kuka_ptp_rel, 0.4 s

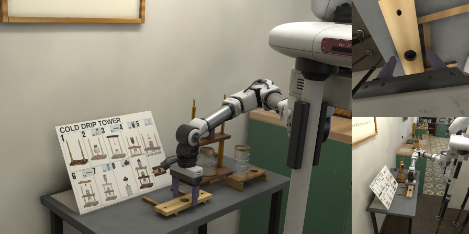R joints 26 95 -108 127 -97 73 -2, 548 213 37, 0 0 -100, 98 22 0, 80. Torso joints 631. Base. Camera -624 1026 679, 81 -53 -24, -53 -84 5

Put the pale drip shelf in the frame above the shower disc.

PTP_REL {A1 -0.39, A2 -0.83, A3 -1.37, A4 -0.59, A5 -1.38, A6 -0.69, A7 0.17}
GRIP(39.7)
